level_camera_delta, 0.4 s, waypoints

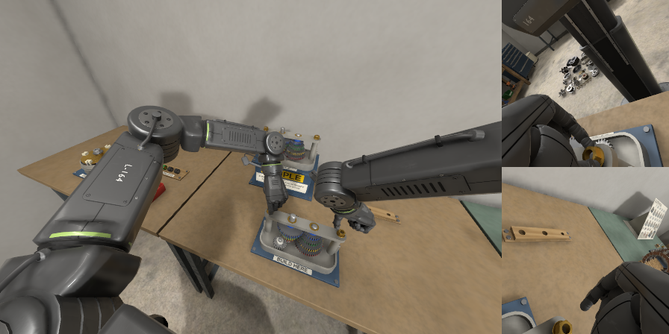R 252 399 256, 0 100 0, 99 0 14, 18, tips 13 18 105, 13 61 105, 5 36 62, -8 34 55, -18 33 49. L 59 429 333, 1 100 0, -14 0 99, 3, tips 10 -29 104, 14 -51 105, 5 -38 53, -8 -36 47, -18 -35 43. Base. Camera 577, 0 62 79, 100 0 0

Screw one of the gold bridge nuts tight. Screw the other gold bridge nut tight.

R503501499500500500499t500500500i500500500m500500500r500500499l500499501 L501499500500500501497t507471485i505529484m500500500r500500500l500500500 B500500500
